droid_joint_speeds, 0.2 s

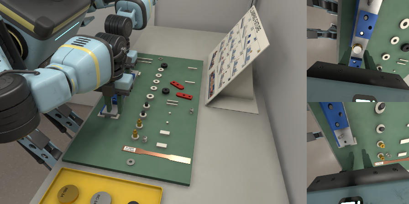R joints 132 48 -95 129 97 -88 -10, 399 -182 893, 0 -1 -100, 100 0 0, 25. L joints 137 12 -100 116 -80 77 12, 365 -11 883, 0 -1 -100, 100 0 0, 37. Torso joints 337. Base. Camera 633 -755 1385, -15 78 -61, 98 21 3

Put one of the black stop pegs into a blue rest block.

[-0.09, -0.38, 0.03, -0.57, -0.04, -0.01, -0.18, 0.77, 0.02, 0.21, 0.03, -0.07, 0.06, 0.09, -0.27, 0.70, 0.000, 0.000, 0.000, 0.00]
